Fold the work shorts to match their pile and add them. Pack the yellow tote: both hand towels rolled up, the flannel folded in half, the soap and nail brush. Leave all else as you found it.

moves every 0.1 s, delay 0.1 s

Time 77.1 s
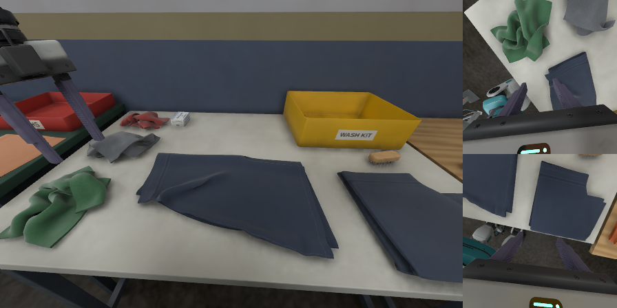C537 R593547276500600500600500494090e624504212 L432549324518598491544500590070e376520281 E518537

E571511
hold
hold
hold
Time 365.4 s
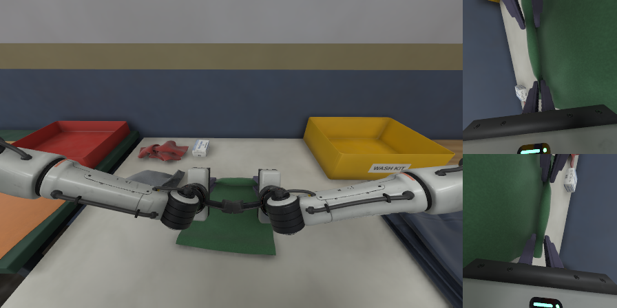C535 R522607356495554584503416554022e595544291 L485607358514555583497584445007e409536295 E500536

R500499499498500500500 L500498499499500500500
R499498496497500500505 L500498496497500501500
R499496492496500500500 L500497492496500501500
R499495490496500500500 L500495490496500500500
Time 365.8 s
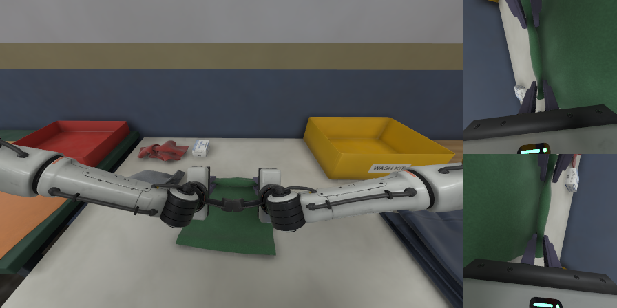C535 R522607355495557582503418557017e596543291 L485607357513557581497582443017e409534295 E500536

R500496490495500500506 L499496490495500500506e499488498
R500495494492500500500 L500495494492500500500
R501493499489500500504 L500494498489500501510
R500493501487500500500 L500493500487500501500
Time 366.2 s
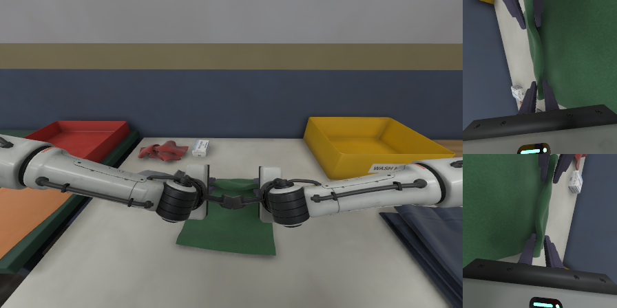C535 R522605351495564577503423564023e597540290 L484605354513564576497577436017e408530294 E500536

R500492500487500501503 L500492500486500501503
R500492500487500501500 L500492500486500500500
R500493500486500501503e497486500 L500492500487500500503
R499496501485500501500 L500496501485500501500
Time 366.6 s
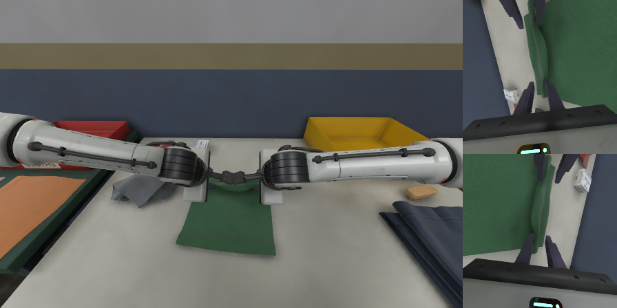C535 R522601352495578563504437578030e597534290 L484601354512578562496562422030e408523293 E500536

R500499503483500500500 L500499503483500501500
R501501503482500500500 L500501504482500501500
R500501503482500501505 L500501503482500501505
R500501502482500501500 L500501502482500501500
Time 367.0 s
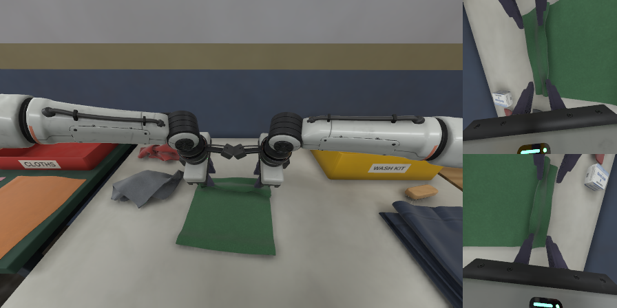C535 R522600352494591542505459591033e593531291 L484600355511591541495542409033e412521294 E500536

R500500502482500501500 L501500502482500500500
R500499503482500501500 L501500502482500500500
R500500503483500501500 L500500502483500501500
R500500501489500501500 L500500501489500501500e521504505
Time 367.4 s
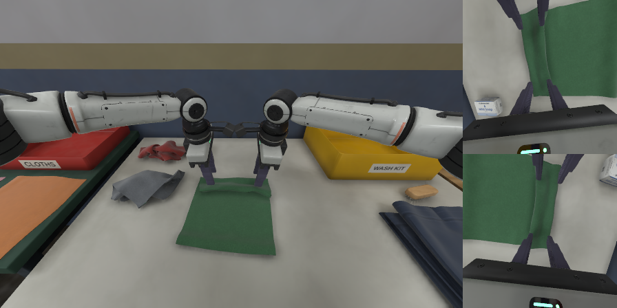C535 R522600354492599515505485599038e585532295 L485600356510598514495515401038e421525297 E500536

R500500500496500500505 L500499500496500500505
hold
hold
hold
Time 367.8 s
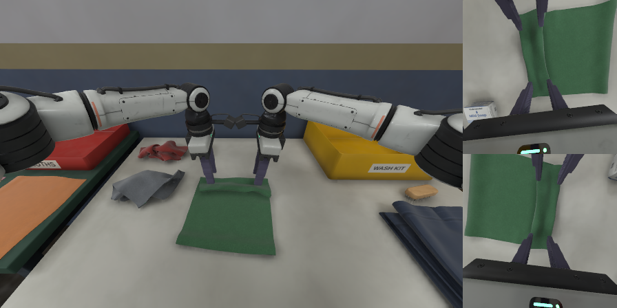C535 R522600354491599505505496600038e580533297 L485600356510599504494505400038e427526299 E500536

R501499501501501500497 L500500501500499500497
R500499500
R500500500500500500500
hold
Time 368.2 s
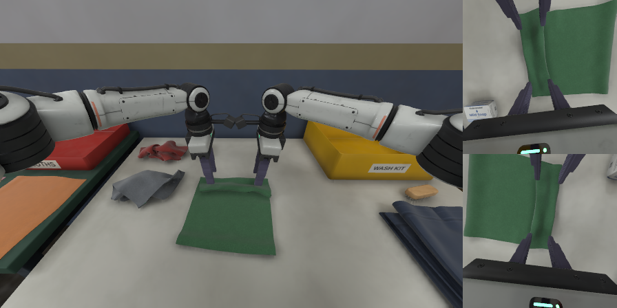C535 R522600354491599506506495600040e581533296 L485600356510599504495505400040e427526299 E500536

hold
R500504496501500500496 L500504495502500500496
R499508492503499500492 L500509491503500500492
R499510490503499500500e512500496 L499510490503499500500
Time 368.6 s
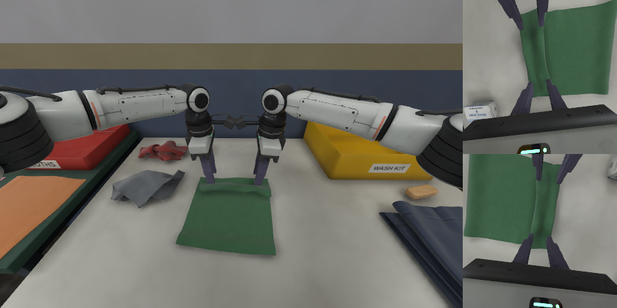C535 R522601353491599506505494600036e581533296 L485601355510599505495506400036e425526298 E500536

R499510490503499500495e511499496 L499510489503499500495
R500510491503499500500 L499510489503499500500
R500509491503499500500 L500509490503499500500
R500509495 L500508494
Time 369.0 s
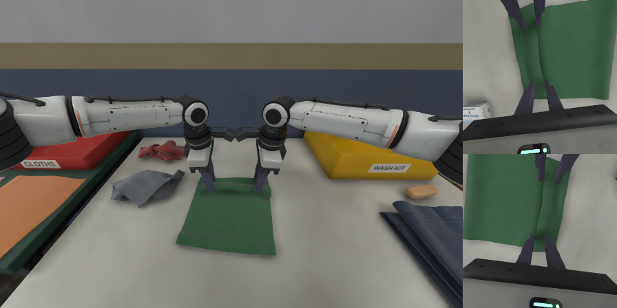C535 R522605349491599511504489599027e586533295 L484605350510599510496511401027e420526297 E500536

R500508498 L499507498
R500507500 L499507500
R500507500 L500507500
R500506500 L500507500
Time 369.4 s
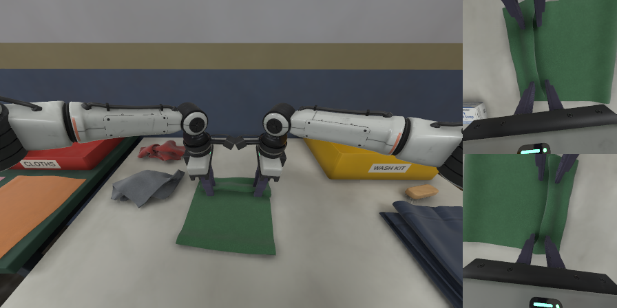C535 R522608348491599512503488599027e587535294 L484608349509599512497512401027e419527297 E500536

R500506500500500500495 L500506500500500500495
R500504501501500500500 L500504501501500500500
R500502501502500500490 L500502501502500500490
R500501502502500500500 L500502501
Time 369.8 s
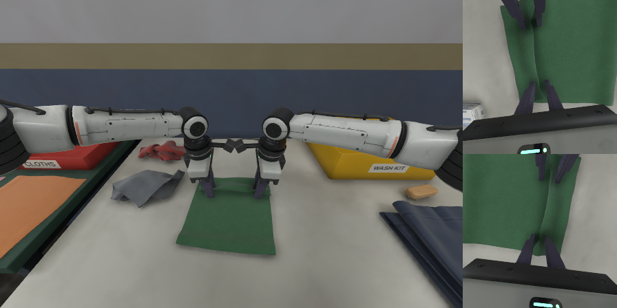C535 R522610348491599513503487599027e587536295 L484610349509599513497513401026e418528297 E500536

R500501502502500500491 L500502501501500500493
R500501501502500500500 L500502501502500500500
R501501501502500500497 L500502501502500500497
L500502501502500500500
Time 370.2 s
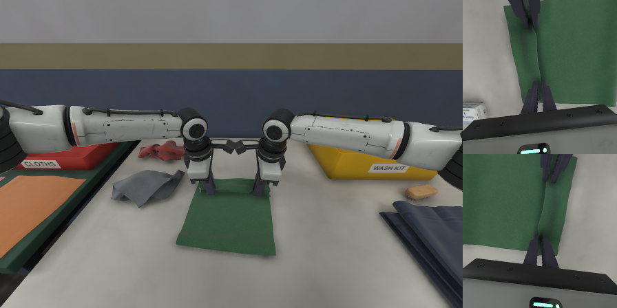C535 R522610348491598516503484599010e588536294 L484610350510598516497516401010e418528297 E500536

R500501502502500500500 L500502501502500500500
R500501502 L500502502e500496499
R500501502502500499500 L500502502502500500500
R501501502503500499490 L500501502503500500500
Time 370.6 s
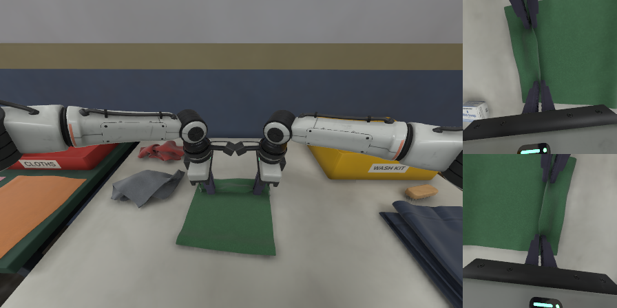C535 R522610349491598519504481598006e589536294 L484610350510598519497519402007e417527297 E500536

R500501501503500500500 L500501501503501500500
R500500500503500500500 L500501501503500500500
R500499501504500500500 L500500501504500500500
R501495504509500500500 L499495504509500500500
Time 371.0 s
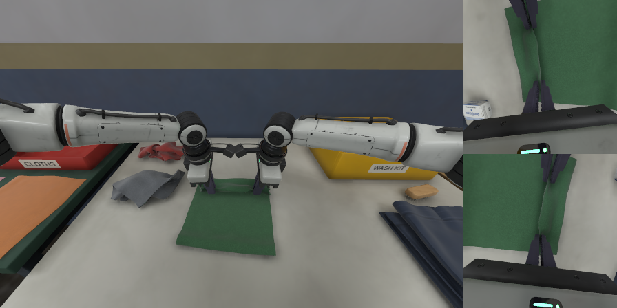C535 R522610349492597523503477597004e590535294 L484610351510597523497523403007e416525296 E500536

R501490507514500500500 L499490507514500500500
R500486508517500500500e509491495 L501486508516500500500
R500486509517500499500e507492496 L501487509516500499500
R500491512516501499500e503495498 L500491513516501499500
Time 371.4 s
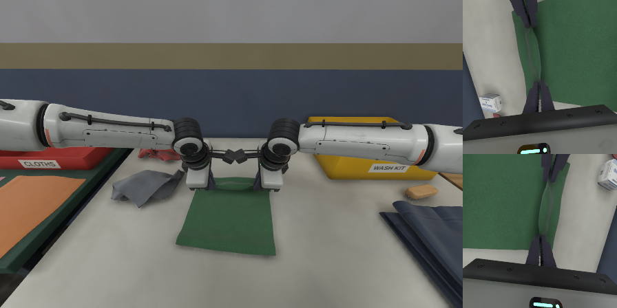C535 R522606352492591540503460591004e594533291 L484606353510591540497541409006e413522294 E500536

R500497516516502499500 L500497518515502499500
R499499518516502500500 L500499521515502499500
R500499518515502500500 L500500520516502499500
R500499517515502499500 L500499520516502499500
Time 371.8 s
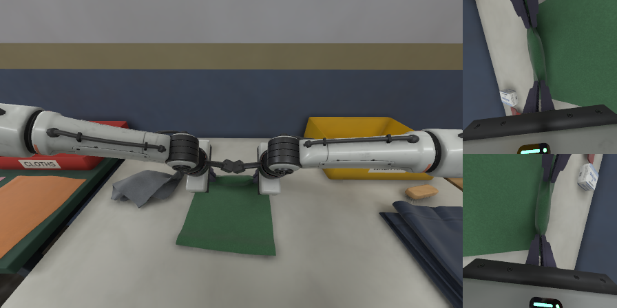C535 R522604358495579561505439579004e594533291 L484604360513579560496561421006e411522294 E500536

R500500515516502499500 L500499518515502500500
R499503507514501499500 L500503509513502500500e498513502
R500507498512501499500 L500507499511501499500e496515501
R500508494511501499500 L500508495511501499500e496518501
